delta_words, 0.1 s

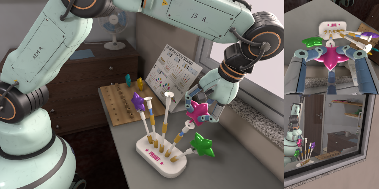R 176 329 409, -23 95 23, -19 -27 94, 31, tips 0 -22 146, 18 11 146, -24 14 146. Base. Camera 652, 2 56 83, 100 -3 0

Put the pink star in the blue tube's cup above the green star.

R down 4 near 2 tipaway 1 cw 1 tipright 1 close 15t499504498i489500496m518492492
